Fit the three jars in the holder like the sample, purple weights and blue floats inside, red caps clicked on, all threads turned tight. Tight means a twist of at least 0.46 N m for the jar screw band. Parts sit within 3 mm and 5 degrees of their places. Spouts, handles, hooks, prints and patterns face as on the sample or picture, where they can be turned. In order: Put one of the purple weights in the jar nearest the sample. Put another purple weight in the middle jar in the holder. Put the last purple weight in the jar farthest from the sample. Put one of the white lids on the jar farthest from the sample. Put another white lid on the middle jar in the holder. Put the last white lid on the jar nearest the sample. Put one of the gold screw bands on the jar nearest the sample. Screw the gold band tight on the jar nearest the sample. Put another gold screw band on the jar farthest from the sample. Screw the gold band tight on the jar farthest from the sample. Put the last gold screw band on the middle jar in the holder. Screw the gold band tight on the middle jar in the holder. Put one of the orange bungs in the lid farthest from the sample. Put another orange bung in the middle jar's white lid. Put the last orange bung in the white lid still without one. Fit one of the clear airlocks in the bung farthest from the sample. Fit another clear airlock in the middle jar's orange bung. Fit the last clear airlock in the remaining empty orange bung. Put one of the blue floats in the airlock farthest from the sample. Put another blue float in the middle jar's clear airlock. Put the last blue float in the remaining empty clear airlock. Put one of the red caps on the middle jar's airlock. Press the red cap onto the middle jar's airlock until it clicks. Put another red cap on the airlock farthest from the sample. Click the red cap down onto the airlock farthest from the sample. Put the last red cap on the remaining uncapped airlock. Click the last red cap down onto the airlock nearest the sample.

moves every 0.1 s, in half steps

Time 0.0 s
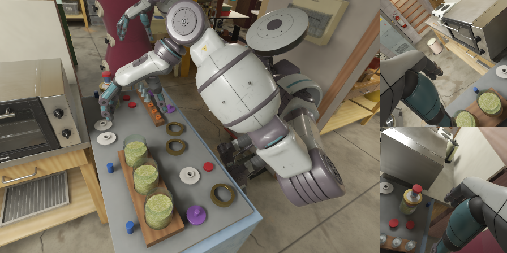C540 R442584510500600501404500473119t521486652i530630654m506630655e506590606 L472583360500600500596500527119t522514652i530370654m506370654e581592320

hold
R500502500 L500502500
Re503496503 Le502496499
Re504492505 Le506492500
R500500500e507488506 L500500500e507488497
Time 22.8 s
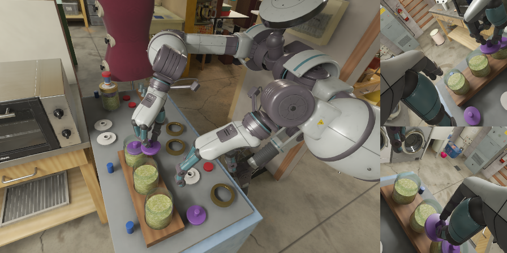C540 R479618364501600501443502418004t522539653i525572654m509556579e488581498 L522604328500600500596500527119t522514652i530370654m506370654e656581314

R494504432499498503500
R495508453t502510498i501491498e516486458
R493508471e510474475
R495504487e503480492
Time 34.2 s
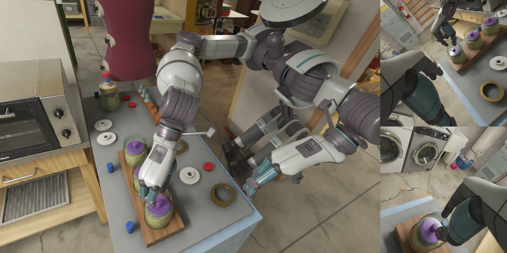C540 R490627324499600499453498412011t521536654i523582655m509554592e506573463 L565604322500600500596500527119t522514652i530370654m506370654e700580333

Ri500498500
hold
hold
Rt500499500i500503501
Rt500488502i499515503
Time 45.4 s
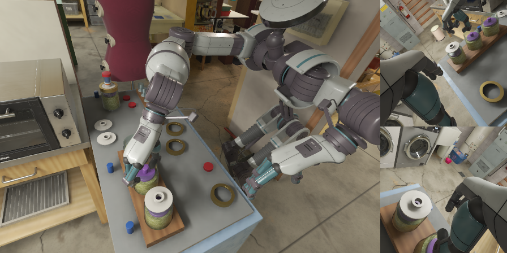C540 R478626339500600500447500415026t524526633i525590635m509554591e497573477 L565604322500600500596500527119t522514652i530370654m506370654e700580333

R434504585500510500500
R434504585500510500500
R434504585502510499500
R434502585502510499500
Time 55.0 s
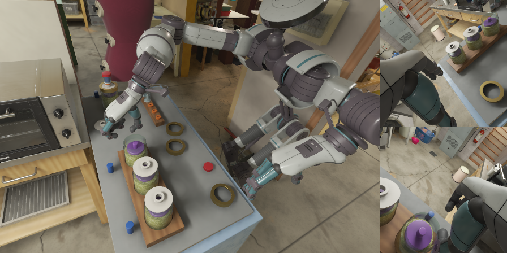C540 R453628382498600500422498438027t524526633i525591635m509554592e485571514 L565604322500600500596500527119t522514652i530370654m506370654e700580333

R433526583
R434536580501502497500
R436542580501504497500
R435542578
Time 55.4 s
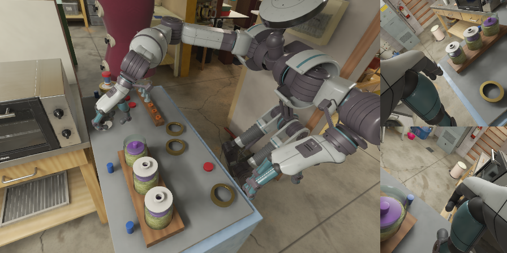C540 R437636402499600500420499439026t524526633i525591635m509554593e483576529 L565604322500600500596500527119t522514652i530370654m506370654e700580333

R436542580501502502500
R438542579500504500500
R438540579
R438540579500502500500
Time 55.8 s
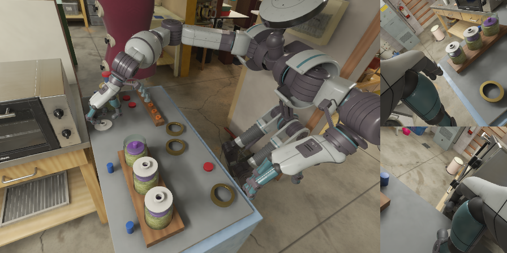C540 R425644417500600500419500441027t524526633i525591635m509554593e483581542 L565604322500600500596500527119t522514652i530370654m506370654e700580333

R442538573
R449534564500502500500
R459532550
R472530534500502500500
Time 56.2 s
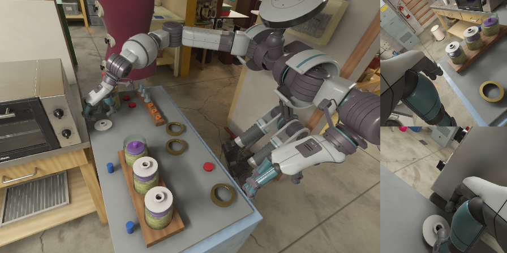C540 R414652431500600500419500442027t524526633i525591635m509554593e484586550 L565604322500600500596500527119t522514652i530370654m506370654e700580333

R485516516e500500504
R496506506
hold
hold
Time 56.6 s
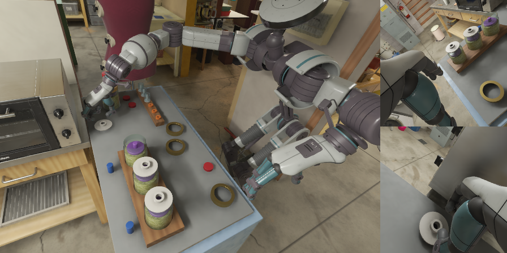C540 R412654433500600500418500442027t524526633i525591635m509554593e484586551 L565604322500600500596500527119t522514652i530370654m506370654e700580333

R502512499503500501500
R506526500
R506536498
R502536499t500502500i500498500
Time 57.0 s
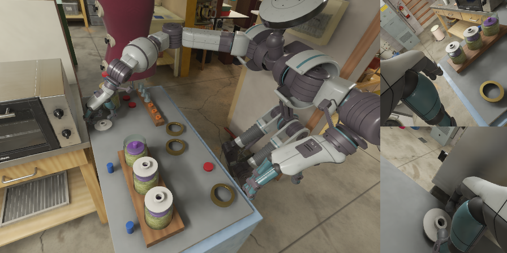C540 R413659433499600501419500442026t524526633i525591635m509554593e484588551 L565604322500600500596500527119t522514652i530370654m506370654e700580333

R500532500t500505500i500495500
R500524500
Rt500504500i500495500
Ri500495500
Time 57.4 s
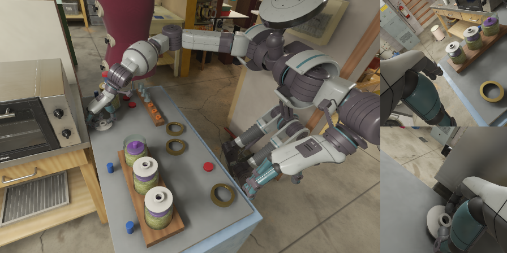C540 R413663433499600501419500442019t524530633i525586635m509554593e484591550 L565604322500600500596500527119t522514652i530370654m506370654e700580333

R501502502t500502500i500496501
Rt500502500i500496501
Rt500503500i500496500
Rt500503500i500495500
Rt500499500i500499500
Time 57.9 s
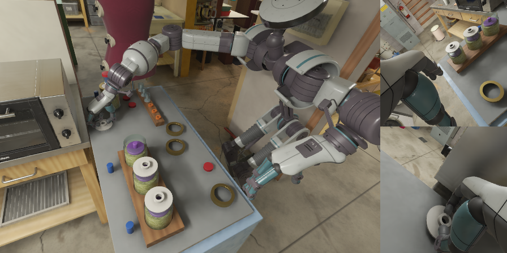C540 R413663433499600501419500442014t524533634i526580635m509554593e484591551 L565604322500600500596500527119t522514652i530370654m506370654e700580333

Rt500501499i500498499m500500498
R500504500t500502499m500499496
Rt501504499i501496499
Rm500500496
Rm500500496
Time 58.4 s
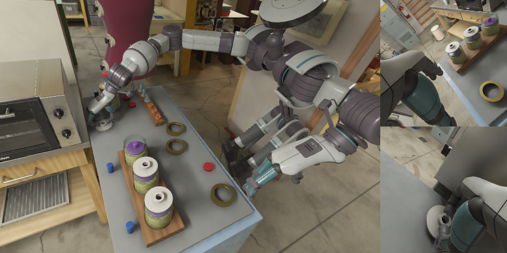C540 R413663433499600501418500442012t524534633i526580635m509554588e484591550 L565604322500600500596500527119t522514652i530370654m506370654e700580333

Rm500500496
Rm500500496
R500500500
R500488500t500502499m500501497
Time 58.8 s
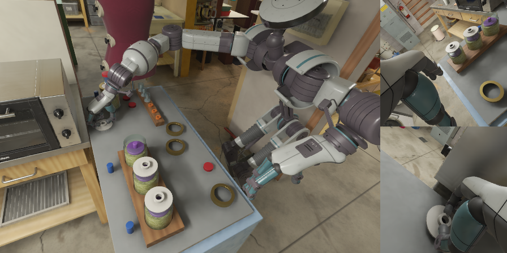C540 R413663433499600501419500442012t524534633i526580635m509554584e484591551 L565604322500600500596500527119t522514652i530370654m506370654e700580333

R500472500
R501450497
R506434493
R524430474
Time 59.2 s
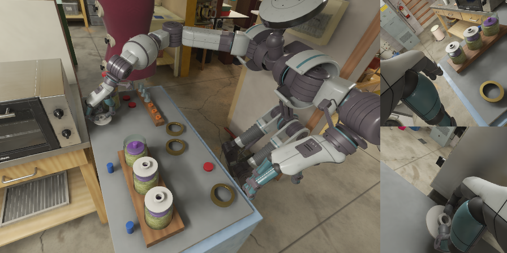C540 R414652432499600501418500442013t525534633i526580635m509555582e484586551 L565604322500600500596500527119t522514652i530370654m506370654e700580333

R544436453500502500500
R558444438
R564448431502502499500
R567448428
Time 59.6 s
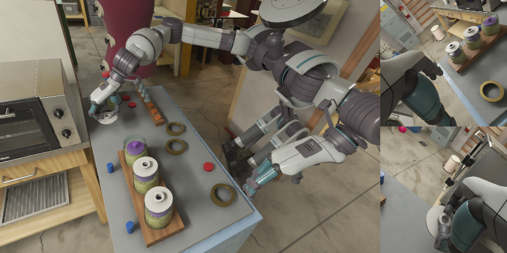C540 R425641420499600501418500443013t525534633i526580635m509555582e483580545 L565604322500600500596500527119t522514652i530370654m506370654e700580333

R567450428499502498500e499464451
R566450430
R568452430
R569454427502502499500
